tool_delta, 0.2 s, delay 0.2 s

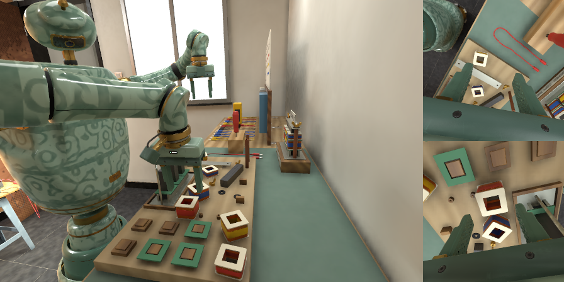R -81 243 441, 3 99 15, -98 0 22, 63. L -44 63 886, 1 100 0, 99 0 15, 60. Base. Camera 348, -2 29 96, 100 7 0

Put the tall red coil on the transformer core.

R502500510501500500500 L501500500 B500500500
